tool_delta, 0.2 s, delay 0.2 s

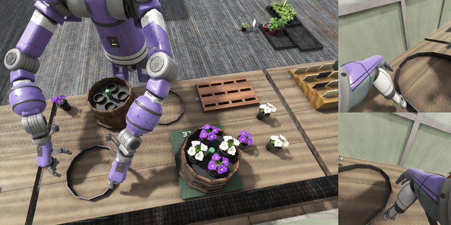R -504 781 201, 31 95 -6, -19 0 -98, 61, tips 15 -5 124, 15 99 125, 6 43 75, -10 40 66. L -256 780 153, -30 95 5, 19 0 98, 62, tips 15 6 125, 15 -99 126, 6 -44 74, -10 -40 67. Base. Camera 838, -2 86 51, 100 3 0

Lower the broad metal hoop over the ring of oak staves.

R494497534500500500499t500500500m500500500r500500500 L490502533500500500501t500500500i500500500m500500500r500500500 B500500500
